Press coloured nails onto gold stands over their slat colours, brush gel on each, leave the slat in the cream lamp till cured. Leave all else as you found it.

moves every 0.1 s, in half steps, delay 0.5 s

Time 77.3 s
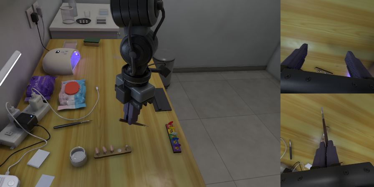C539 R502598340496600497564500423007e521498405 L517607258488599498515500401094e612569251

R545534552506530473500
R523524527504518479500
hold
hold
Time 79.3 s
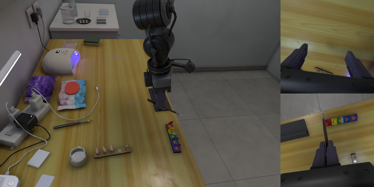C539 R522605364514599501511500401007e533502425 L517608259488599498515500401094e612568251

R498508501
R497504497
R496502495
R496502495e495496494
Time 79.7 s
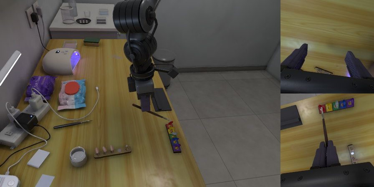C539 R512607360515599502511500401007e528504418 L516607258488599498515500401094e612568251

R494502496e495496494
R494504496e495496494
R494504496e498502495
R493504494e498502495
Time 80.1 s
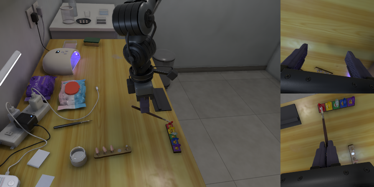C539 R511609360514599502511500401007e528504417 L517607258488599498515500401094e612568251

R496502495501500502500e498502495
R502492499500500504500
R509484505498500505500
R511490510
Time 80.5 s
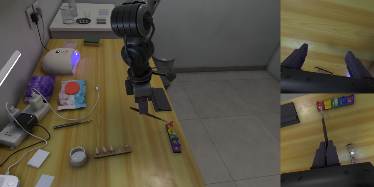C539 R510610359514599502511500401007e527504415 L517608258488599498515500401094e612568251

R511500510
R509504505
R503506501
R497506499
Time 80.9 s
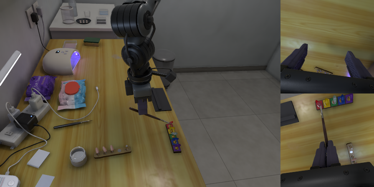C539 R510609359512599501511500401007e527504415 L517607258488599498515500401094e612568251

R494504496
R493502494501500502500
R494502496
R494502496
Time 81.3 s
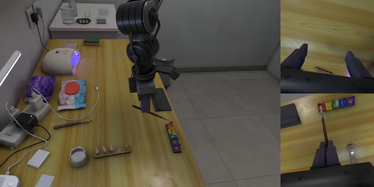C539 R512608360511599501511500401007e528503418 L517608258488599498515500401094e612568251

R494504496
R494504496
R496504495
R502494499499500503500
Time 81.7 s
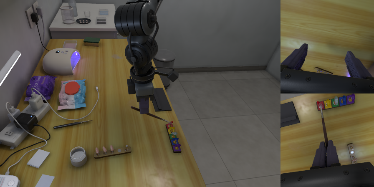C539 R511609360511599501511500401007e528504417 L517607258488599498515500401094e612568251

R508482503498500505500
R506486504500500504500
hold
hold
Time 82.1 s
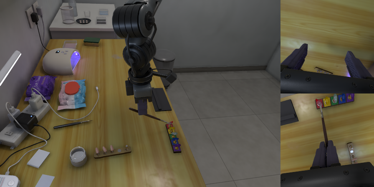C539 R509610359511599501511500401007e527504416 L517607258488599498515500401094e612568251

hold
R505502506500500500509
R511504510
R510506509
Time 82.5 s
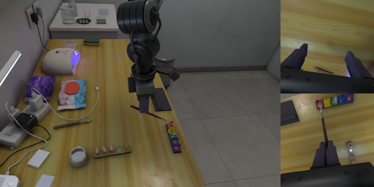C539 R510608359508600501511500401007e528503418 L517608259488599498515500401094e612568251

R504506505
R503504503
R504502505
R505502506
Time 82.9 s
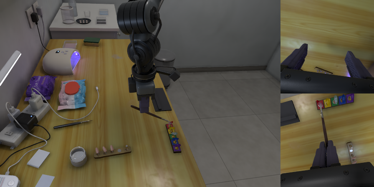C539 R511608360508600501511500401007e528504418 L517607258488599498515500401094e612568251

R504504505
R506504504
R506502504
R504502505
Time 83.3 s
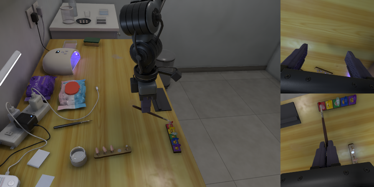C539 R512609361508600501511500401007e529504420 L517607258488599498515500401094e612568251

R504502505
R500492500499500503500
R496484495500500504500
R490490491
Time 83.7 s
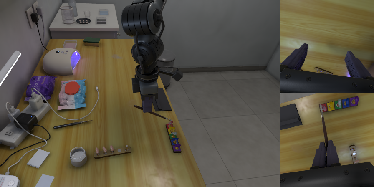C539 R514610362508600501511500401007e530504421 L517607258488599498515500401094e612568251

R487500486
R491506491
R497506499
R503504503e497494499
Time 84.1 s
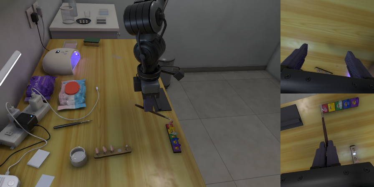C539 R514609362507600501511500401007e531504422 L517608258488599498515500401094e612568251

R504502505
R504502505
R507504506
R507504506
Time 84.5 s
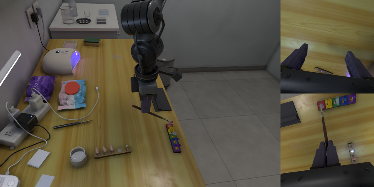C539 R512609360506600501511500401007e530504420 L517607258488599498515500401094e612568251

R504502505
R504504505
R504502505
R503490501499500503500
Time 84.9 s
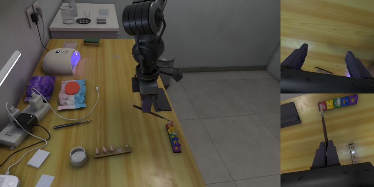C539 R513609361506600501511500401007e530503421 L517607258488599498515500401094e612569251

R499480492500500504500
R498486470
R496494447
R498498437
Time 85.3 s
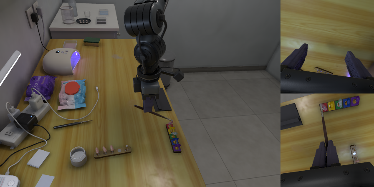C539 R514610363506600501511500401007e530504422 L517607258488599498515500401094e612569251

R498500442
R501506467
R500510489
R500508500
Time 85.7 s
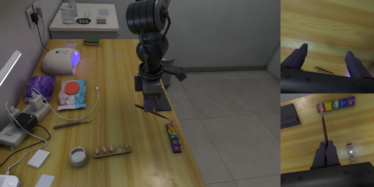C539 R514607358504600501511500401007e530503421 L517608259488599498515500401094e612569251

R503506501
R504504500
R507502501
R507502501
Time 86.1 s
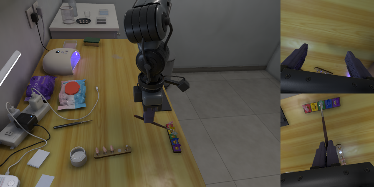C539 R514608348504600501511500401007e525506412 L517607258488599498515500401094e612569251

R505504502
R504504500
R504504500
R503494501499500503500
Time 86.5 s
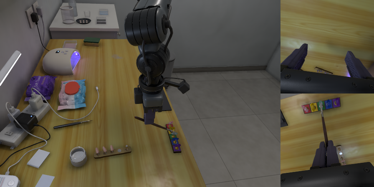C539 R514609348504600501511500401007e525507411 L517607258488599498515500401094e612569251

R500484500498500505500
R498488501
hold
hold
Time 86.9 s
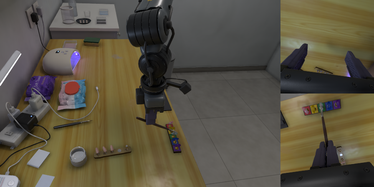C539 R516610349504600501511500401007e526507412 L517608258488599498515500401094e612569251

R493480484501484502500e486482484
R480462465500464504500
R454470450499452503500
R430488441500448500500
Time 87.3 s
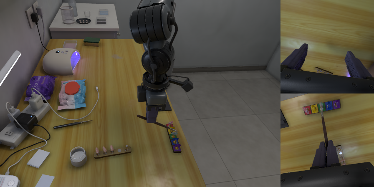C539 R516608349502600500511500401007e526506413 L517608258488599498515500401094e612569251

R422496438500444500500
R423500440501444502500e474482422
R427500445501444502500
R433498447500442500500
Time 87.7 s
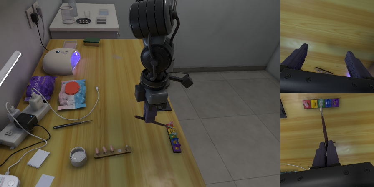C539 R512603344500600500529500404007e524503410 L517608258488599498515500401094e612569251

R437500452498442501500
R439500457499444503500
R442500462501444502500
R443498466500444500500
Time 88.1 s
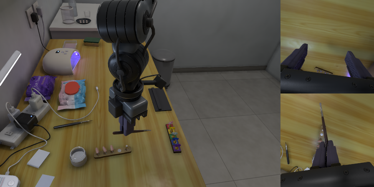C539 R495602330500600500566500425007e518500394 L517608258488599498515500401094e612569251

R443498471500444500500
R446500478501444502500e507494427
R451502483501452502500
R455500487500464500500
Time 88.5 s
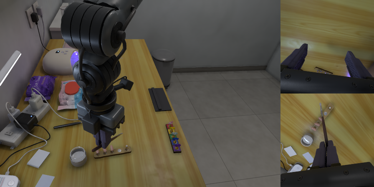C539 R482602320500600500592500461007e515498377 L517607258488599498515500401094e612569251

R473500493500480500500
R490500498
hold
R501500502
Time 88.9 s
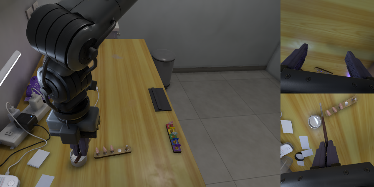C539 R469602314500600500600500503007e516497361 L517607258488599498515500401094e612569251

R500498500496500500507
R502484499472500495500
R501466502448500491500
R497458508437500491500
